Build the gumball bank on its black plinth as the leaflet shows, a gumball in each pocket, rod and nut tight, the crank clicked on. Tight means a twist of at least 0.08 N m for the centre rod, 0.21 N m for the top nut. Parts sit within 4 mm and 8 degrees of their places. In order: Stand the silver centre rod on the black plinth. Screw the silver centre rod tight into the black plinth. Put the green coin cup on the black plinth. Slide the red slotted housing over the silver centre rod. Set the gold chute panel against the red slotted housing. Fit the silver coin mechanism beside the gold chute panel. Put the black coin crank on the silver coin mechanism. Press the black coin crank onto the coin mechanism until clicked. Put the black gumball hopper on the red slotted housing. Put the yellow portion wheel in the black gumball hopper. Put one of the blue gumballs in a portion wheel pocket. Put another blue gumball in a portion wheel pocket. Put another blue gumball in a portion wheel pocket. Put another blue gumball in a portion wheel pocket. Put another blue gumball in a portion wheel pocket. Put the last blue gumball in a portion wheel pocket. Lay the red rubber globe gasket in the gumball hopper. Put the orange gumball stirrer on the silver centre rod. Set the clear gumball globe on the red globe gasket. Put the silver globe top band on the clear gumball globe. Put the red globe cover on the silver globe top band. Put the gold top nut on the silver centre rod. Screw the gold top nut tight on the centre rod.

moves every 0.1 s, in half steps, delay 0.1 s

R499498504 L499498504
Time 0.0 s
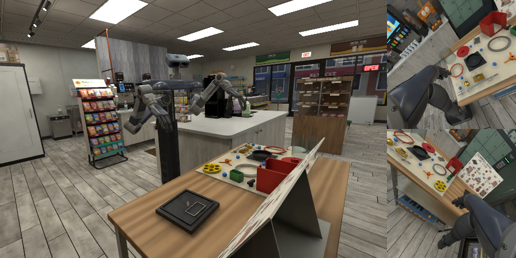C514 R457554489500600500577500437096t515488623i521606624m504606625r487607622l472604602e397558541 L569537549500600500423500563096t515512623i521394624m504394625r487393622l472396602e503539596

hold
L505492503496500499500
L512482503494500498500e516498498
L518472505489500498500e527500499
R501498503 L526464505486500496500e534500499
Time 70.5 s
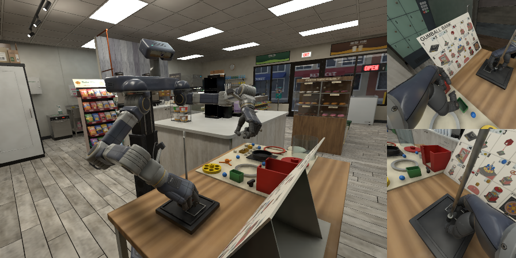C514 R490596385502591542600501492021t515528624i524566625m506562623r490540566l479539559e409561417 L548555430460591489466497594013t517473606i518433607m506456574r490460566l479461560e551520538

R513498507500388500500m501506503e630414425
R512498508501390501500m500507503e654420449
R510498510503404500500m500507503e649432475
R507494507500444500500m500506502
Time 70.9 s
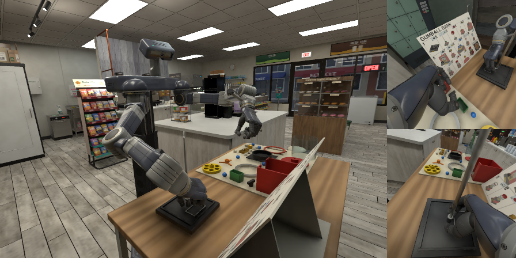C514 R492596385472591532575500566024t515528624i524566625m507566626r490540566l479539559e438544406 L548555430460591489466497594013t517473606i518433607m506456574r490460566l479461560e551520538

hold
hold
Rm499500500
Rm499497499
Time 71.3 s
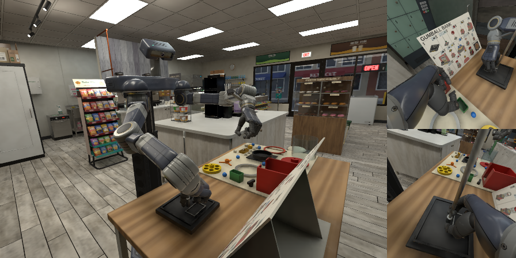C514 R492595385470591529570501572025t515528624i524566625m507570627r490540566l479539559e441543406 L548555430460591489466497594013t517473606i518433607m506456574r490460566l479461560e551520538

Rt500501500m500495498
R500496506501500501500t500504501i500496501m500492499
R499496504503502500500t500504500
R499496504501504499500t500504500i500495500m500495500
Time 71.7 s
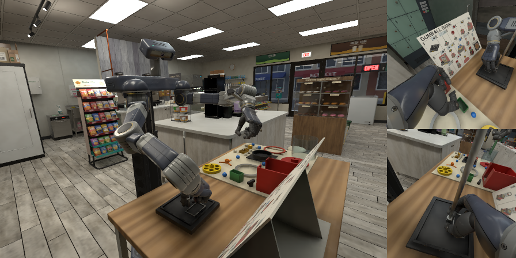C514 R492595386469590530570500571017t515530625i524563626m506562626r490540566l479539559e442542406 L548555430460591489466497594013t517473606i518433607m506456574r490460566l479461560e551520538

R497498503500506500500t500505500i500493500m500495500
R497498503500508500500i500493500m500495500
R499498504500512500500t500503500i500494500m500495500
R496498504500522500500i500497499m500499499
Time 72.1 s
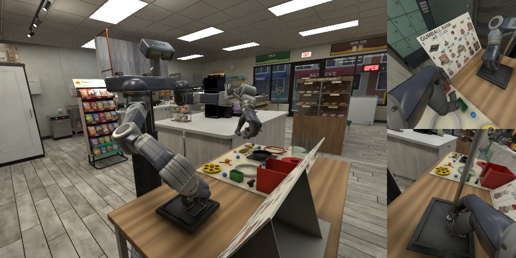C514 R492595386472590532575500567010t514533625i524557626m506557626r490540566l479539559e439544406 L548555430460591489466497594013t517473606i518433607m506456574r490460566l479461560e551520538

R494498503500536500500t501507498i499496499m500498499
R493500502500554500500t502512496i499495498m500496498r500500497l500500498
R493500502499568499500t503514495i498494497m500494497e406546525
R490500502499582499500t503513496r500500497l501500497
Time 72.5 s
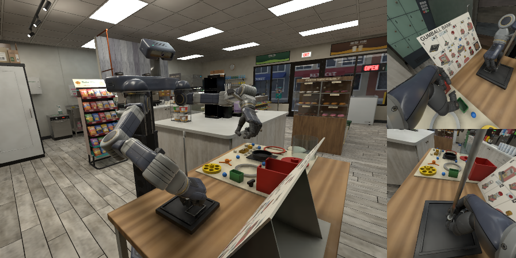C514 R492595385486591540594500533008t514534624i524556626m507557625r490540564l479539558e423552409 L548555430460591489466497594013t517473606i518433607m506456574r490460566l479461560e551520538

R489500503500594500500m499494497r500500497
R489500506501598501500i499493498r500500497l501501498
R489500509500600500500t503511497r500500497l500500498e422560583
R490500510500600500500e441556587
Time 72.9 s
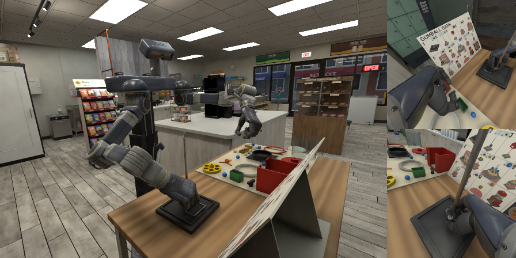C514 R491595386516591539592500461007t514535624i524557626m506559626r490540560l479540555e402566425 L548555430460591489466497594013t517473606i518433607m506456574r490460566l479461560e551520538

R492500512500598500500m500492497r500501497l500500498
R493500513500596500500
R495500514500592503500
R498500514500592503500m499491496r499501498l500501498
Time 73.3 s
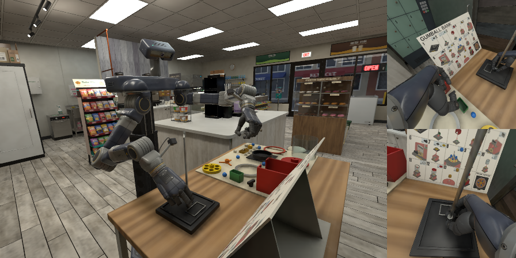C514 R490595386539590518542500409007t514536624i525558626m507559626r491541558l479540553e399579444 L548555430460591489466497594013t517473606i518433607m506456574r490460566l479461560e551520538

R498498514500594500500
R499498516500594500500e570532522
R500498514500594503500i497491497r500502499l500501499e569510482
R500500514500594503500e573494448
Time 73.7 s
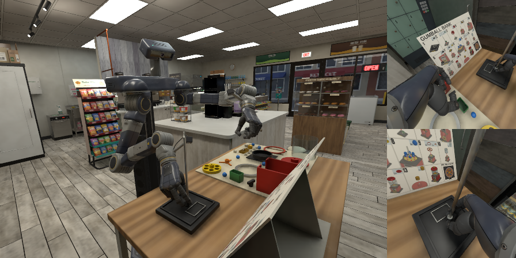C514 R491595387541590488472500404007t514536624i525558626m506559626r490542556l478541551e414587449 L548555430460591489466497594013t517473606i518433607m506456574r490460566l479461560e551520538

R502500513501596501500e584482431
R505498513501584501500e585476435
R503496511500546503500
R499496510500514503500
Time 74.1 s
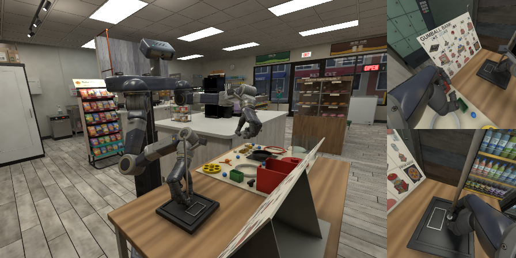C514 R491595387529590468425500434008t515536624i524558626m506559626r490543555l478542551e428583439 L548555430460591489466497594013t517473606i518433607m506456574r490460566l479461560e551520538

hold
hold
R499496507500498503500t501507498i499494498m500495498
R499496507500494503500t500502500i500499500m500499500
R499496507501492501500t500499500i500501500m500501500
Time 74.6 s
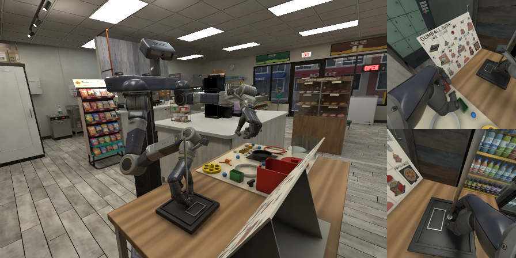C514 R491595387528590467425500434008t515535624i524558626m506559626r490543555l478542551e428583439 L548555430460591489466497594013t517473606i518433607m506456574r490460566l479461560e551520538

R497498506501488501500t500498500i499502500m500503500
R497500503500466503500t500496499i499502499m500504499
R496500502500442503500t500494500i499505499m500505500r500499501l500500501e446514537
R494500497501422501500i499506499m500505500r500498504l500499504
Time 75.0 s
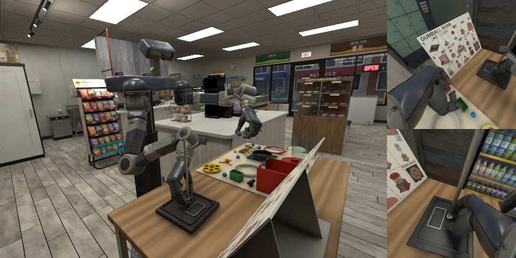C514 R491595387533591474439500421015t515532624i524563627m506562626r490543556l478542551e421585443 L548555430460591489466497594013t517473606i518433607m506456574r490460566l479461560e551520538

R494500495500408500500i500505499m500503500l500499503e431510551
R497498494500404500500t500498500i500501499r500499506l501498505e432496526
R498500496500406500500t500499500i500499500l500500503e433476492
R500500494500406500500r500500502l500500503
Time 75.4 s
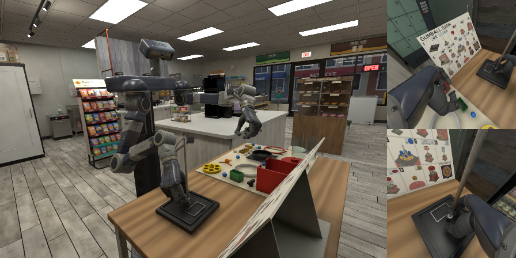C514 R491595387542591501502500400023t515528624i524567625m506566626r490541561l478540556e406584449 L548555430460591489466497594013t517473606i518433607m506456574r490460566l479461560e551520538

R498500493500408500500i500499500r500500502l500500502
R498500493501408499500r500500502
R501498493501402499500
R505498494501396499500r500500502l501500501
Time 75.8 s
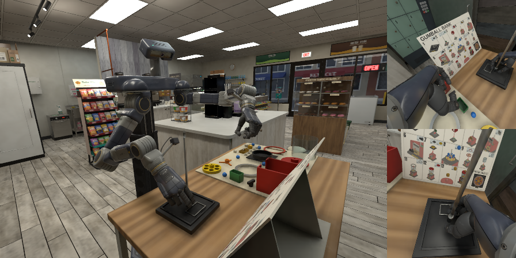C514 R490595386531591529567501425022t515528624i523566625m506565625r490541564l478540558e397571434 L548555430460591489466497594013t517473606i518433607m506456574r490460566l479461560e551520538

R510498495501394499500
R513498498501392499500r500499501l501499501
R513498501500390500500m500504501
R510498504500390500500e627420422
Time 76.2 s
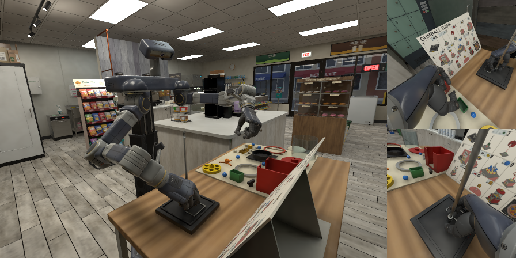C514 R491595386501590543600501497022t515528624i523566625m506563624r490540566l479539559e413557413 L548555430460591489466497594013t517473606i518433607m506456574r490460566l479461560e551520538

R510498507501392499500m500505502e644418443
R509498508500396500500m500505502e656426468
R507496507500430500500m500504502
R502494507500472500500
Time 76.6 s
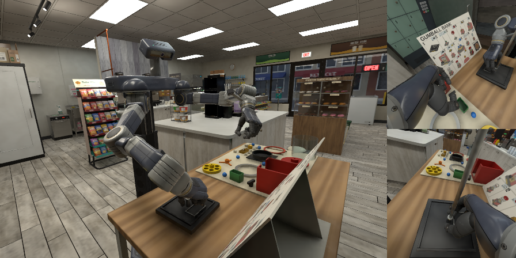C514 R492595386471591532573499568024t515528624i523566625m506568626r490540566l479539560e441542406 L548555430460591489466497594013t517473606i518433607m506456574r490460566l479461560e551520538

Rm500498500
Rm500497499
hold
hold
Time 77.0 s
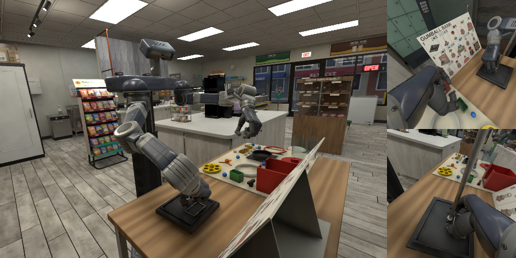C514 R492595386470591530569499572023t515528624i523566625m506566626r490540566l479539560e442542406 L548555430460591489466497594013t517473606i518433607m506456574r490460566l479461560e551520538

R503498503499502501500t500505500i500496500m500494500
R501498501499504501500
R499498501499506501500t500505500i500495500m500494500
R497498503500506500500t500505500i500495500m500494500
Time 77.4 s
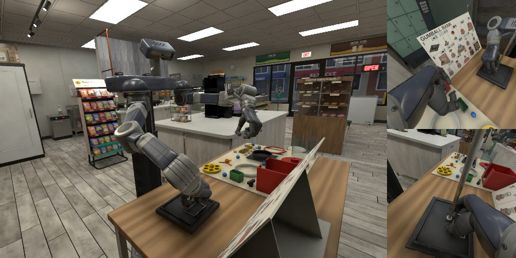C514 R492595385469590530571500571015t515531625i524562625m506561626r490540566l479539560e441542406 L548555430460591489466497594013t517473606i518433607m506456574r490460566l479461560e551520538

R497498503500508500500t500505500i500495500m500494500
R499498504500514500500t500499500i500495500m500494500
R497498503499528499500t500504499i500498500m500498499
R493498502499542499500t501509497i499498498m500497497r500500499l500500499
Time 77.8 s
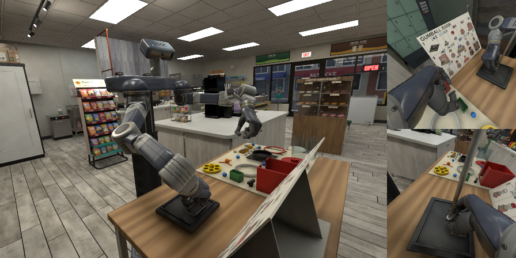C514 R492595385472590533577500564010t515532625i524558626m506556627r490540566l479539560e436545406 L548555430460591489466497594013t517473606i518433607m506456574r490460566l479461560e551520538

R492500500500558500500t502515496i499497498m499496497r500500497l500500497e418536514
R490500502500572500500t503513496i499495498m499494497l501500497
R490498505500586500500r500500497
R490500505500596500500r500500497l501501497e396562565
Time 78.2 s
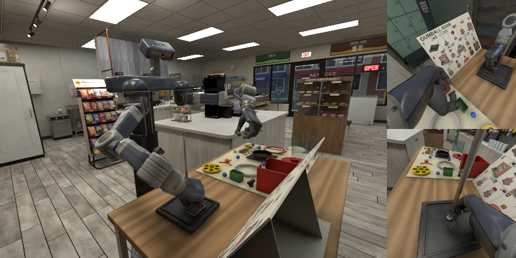C514 R491595385491591541598501521008t512536624i524559625m506558626r490540563l479539557e414555412 L548555430460591489466497594013t517473606i518433607m506456574r490460566l479461560e551520538

R490502505500598500500t507510497e406558577
R490502507500600500500m500492496r500500497l500500498e425558583
R490502510499600501500t509509498r500500497l500500498
R493502510499600501500
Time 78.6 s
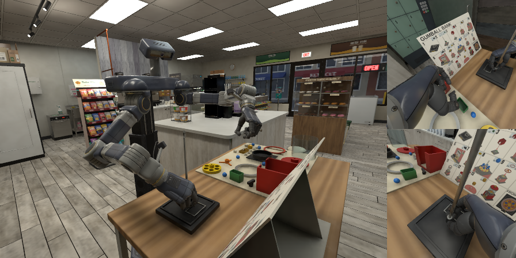C514 R491595385522591536585501448007t511537623i524559625m507558626r490540560l479539554e397568430 L548555430460591489466497594013t517473606i518433607m506456574r490460566l479461560e551520538

R498500514500596500500t508508498i498493498m499491496r500501498l500501498
R499498516500592500500
R502500515500592500500t510507498i498492497l500501499
R505500518500592500500t510507498m500495498r499501499l500501499
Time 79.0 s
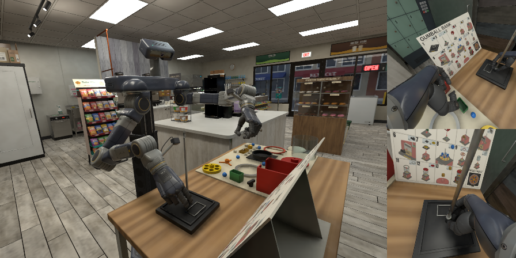C514 R490595385540591512529500404003t511538623i524559626m506554624r491541557l479540552e401581446 L548555430460591489466497594013t517473606i518433607m506456574r490460566l479461560e551520538

R508498518500596500500t505508498i499493498e578532507
R512500517501598501500e581510469
R513500515499596501500t506507498r500502499e589494443
R513500512499594501500e598482436
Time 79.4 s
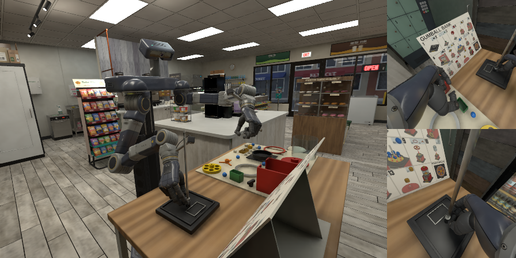C514 R489595387539591482457501410000t509541622i524559626m506554624r490541556l478541551e418585443 L548555430460591489466497594013t517473606i518433607m506456574r490460566l479461560e551520538

R512500511499570501500e580480452
R510498507499532501500
Rt508504500
hold
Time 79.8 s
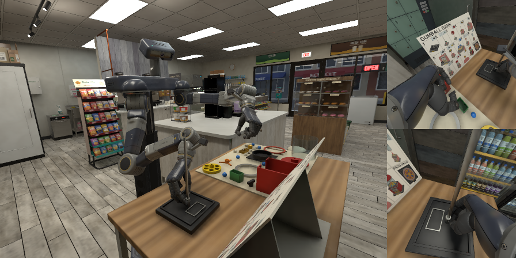C514 R490595387528590467424500435000t508544621i524558626m506554624r490543556l478541551e428582437 L548555430460591489466497594013t517473606i518433607m506456574r490460566l479461560e551520538

hold
Rt504502500i499497499m500498499
Rt500499500i500500499m500500499
Rt500498500i500501500m500501500
Rt501496500i500502500m500502500
